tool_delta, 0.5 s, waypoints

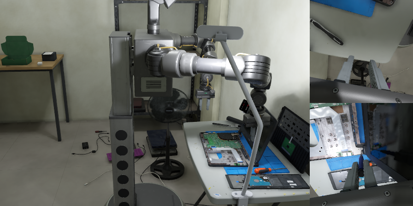R 476 655 1242, 6 100 -1, 99 -5 11, 11. L 309 688 1701, 0 100 0, -100 0 -9, 33. Base. Camera 803, 0 36 93, 100 -1 0

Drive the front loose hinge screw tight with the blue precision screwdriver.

R499498502499500478489 L500500500 B500500500
